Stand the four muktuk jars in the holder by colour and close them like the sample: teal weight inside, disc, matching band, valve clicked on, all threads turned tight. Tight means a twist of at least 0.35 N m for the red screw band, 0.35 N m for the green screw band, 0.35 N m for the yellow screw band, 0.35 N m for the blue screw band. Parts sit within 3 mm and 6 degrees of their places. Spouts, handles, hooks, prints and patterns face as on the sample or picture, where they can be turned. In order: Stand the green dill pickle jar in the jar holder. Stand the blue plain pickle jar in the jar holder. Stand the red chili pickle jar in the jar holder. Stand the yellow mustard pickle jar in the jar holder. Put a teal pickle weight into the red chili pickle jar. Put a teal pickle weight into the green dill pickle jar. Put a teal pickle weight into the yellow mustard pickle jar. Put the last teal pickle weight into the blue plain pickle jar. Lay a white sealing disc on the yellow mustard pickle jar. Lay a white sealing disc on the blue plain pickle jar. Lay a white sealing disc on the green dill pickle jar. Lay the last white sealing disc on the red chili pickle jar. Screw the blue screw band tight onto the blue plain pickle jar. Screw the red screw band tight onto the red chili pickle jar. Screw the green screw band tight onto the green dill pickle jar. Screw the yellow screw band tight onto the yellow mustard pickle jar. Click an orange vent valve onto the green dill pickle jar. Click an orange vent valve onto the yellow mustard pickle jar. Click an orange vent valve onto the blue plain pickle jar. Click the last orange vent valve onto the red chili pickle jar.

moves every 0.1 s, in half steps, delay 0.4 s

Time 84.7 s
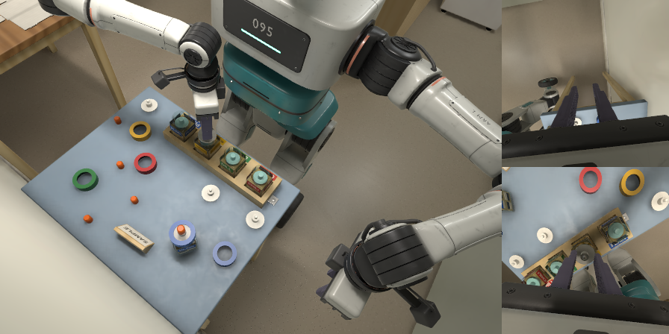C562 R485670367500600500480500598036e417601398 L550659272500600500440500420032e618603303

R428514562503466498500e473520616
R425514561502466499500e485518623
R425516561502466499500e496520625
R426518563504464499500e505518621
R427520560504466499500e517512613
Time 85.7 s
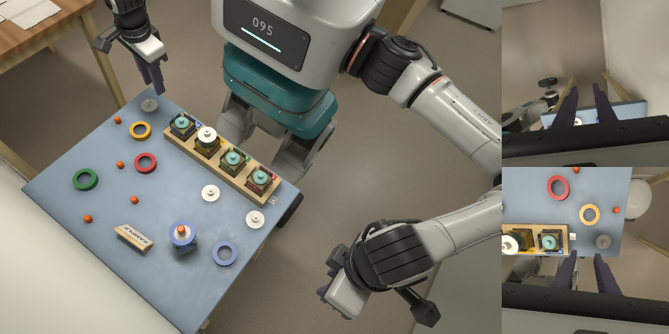C562 R448668398504600504426501567036e405608459 L550659272500600500440500420032e618603303

R498548501
R500524500
hold
R502500499
hold
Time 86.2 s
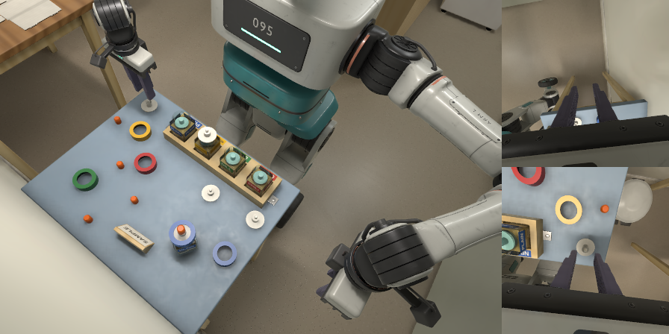C562 R439687406505600506420500560036e410613472 L550659272500600500440500420032e618603303

R500504500
R500518500
R502532499
R501536497
R499530498
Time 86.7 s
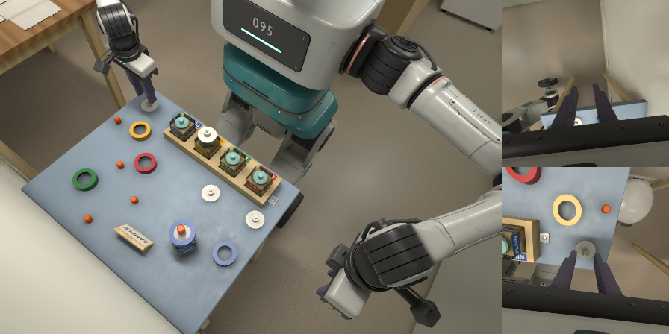C562 R439690406504600505420500560036e410613472 L550659272500600500440500420032e618603303

R498516501
R500504500
hold
R500500500500500500475
hold
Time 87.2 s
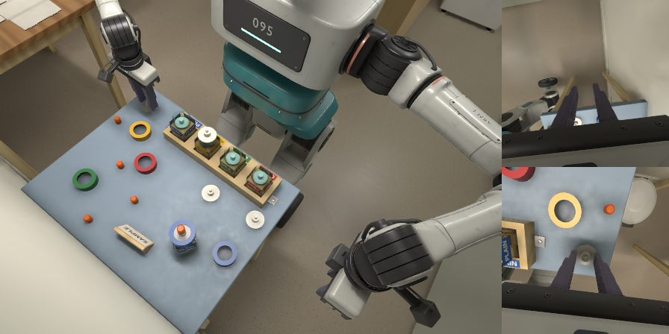C562 R439697405504600506420500560036e409615470 L550659272500600500440500420032e618603303

hold
hold
R500500500500500500492
hold
hold
hold
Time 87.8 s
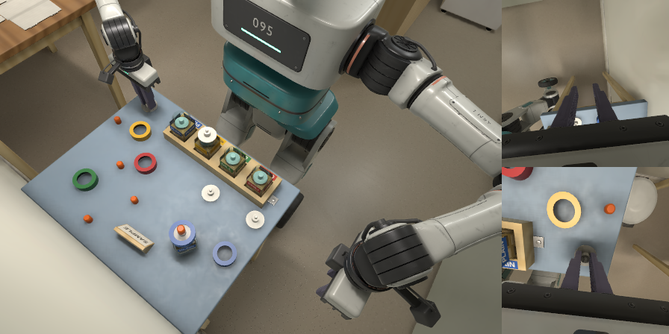C562 R439698406504600506420500560017e409616470 L550659272500600500440500420032e618603303

R502474499
R506444494
R518424483
R533418471
R549426458e473480422
R560438446e472480396
R566446440e479482377
R571454437e493482373
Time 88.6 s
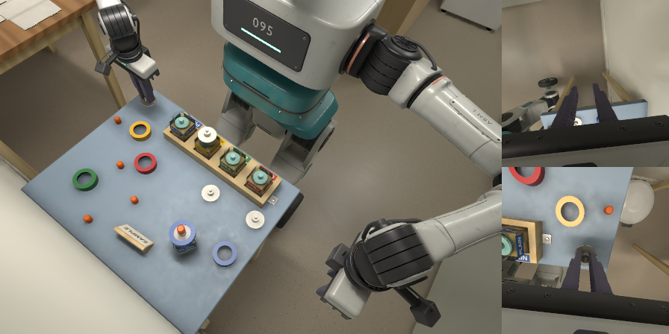C562 R441688404504600505420500560016e409614469 L550659273500600500440500420032e618603303

R571466437e505480372
R569482440
R547508459
R525528479
R509524492
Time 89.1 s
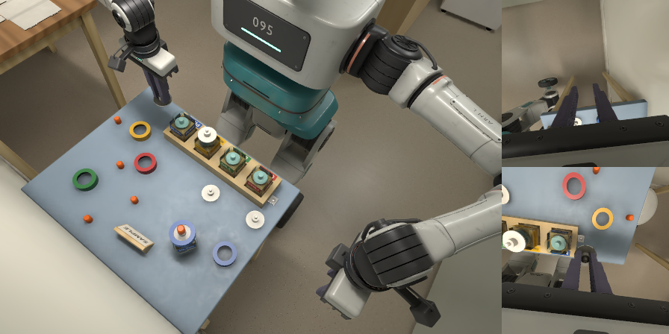C562 R457670389504600506420499560016e403609440 L550659272500600500440500420032e618602303

hold
hold
hold
R500504500
R500510500
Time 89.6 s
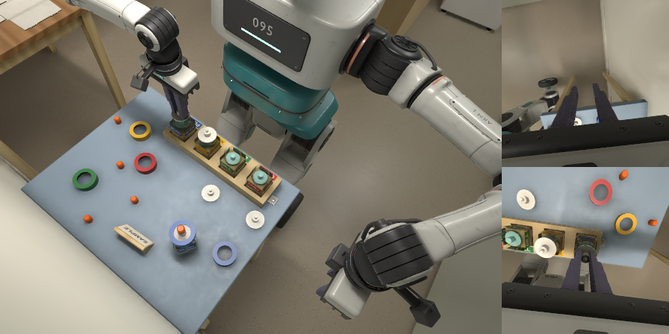C562 R468672380504600506420500560016e406609422 L550659273500600500440500420032e618603303

R500512500
R500510500
R500508500
R500508500
hold
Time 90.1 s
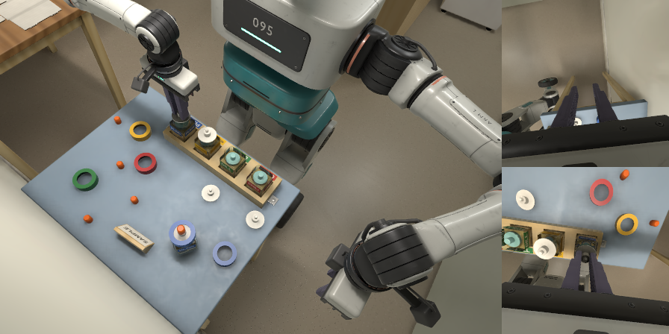C562 R468674380504600506420500560016e406610422 L550659272500600500440500420032e618603303

hold
R500502500500500500520
hold
hold
hold
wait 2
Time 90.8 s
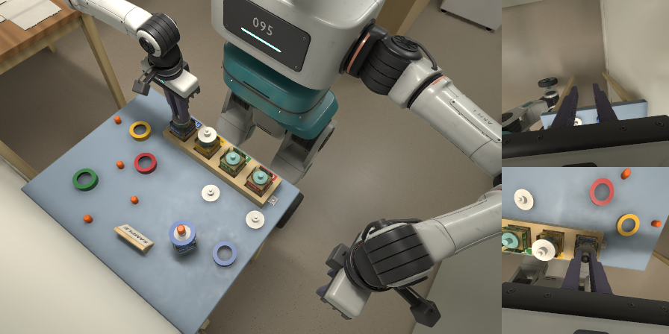C562 R468675380504600505420500560016e406611422 L550659272500600500440500420032e618603303

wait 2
R497472499 L484508515500514500504
R493444500 L467516534500530500500
R473428503498500501500 L453522548500536500500
R448426508 L444524556500536500500
R420448510498502501500 L438526562500534500500
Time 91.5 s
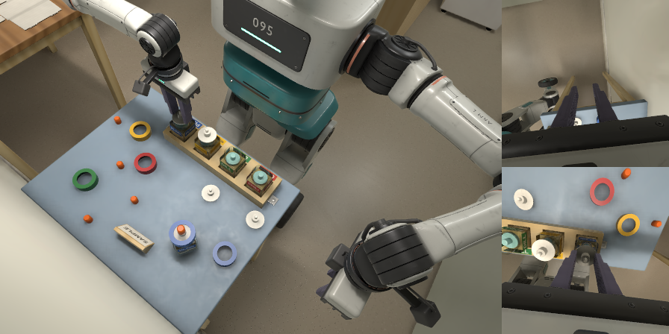C562 R468675380504600506420500560036e406611422 L550659273500600500439500421032e618603303

R402478512e492494586 L437528565500534500500
R395496514499500503500 L437530565500536500500
R393502515498500504500 L437530565501536502500e441496479
R392504514 L436528563501534502500
R392504514499502503500 L436528563501534502500
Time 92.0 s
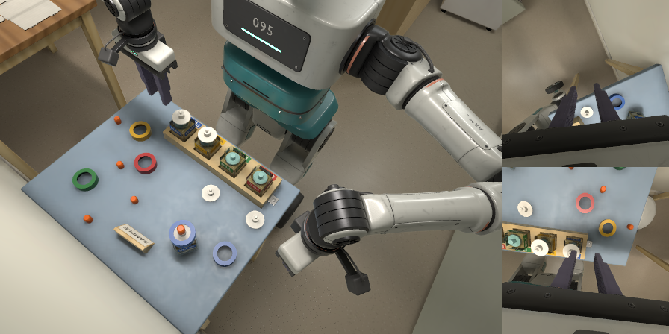C562 R454658381504600504421501561036e404604432 L535666287500600500416500445036e611603298

R393504513498502504500 L439530564503536501500
R393504513 L439528564500536500500
R393504513498500504500 L436528563500534500500
R400504511498500504500 L436530563501534502500e418506496
R420502510498500504500 L438530562501536502500
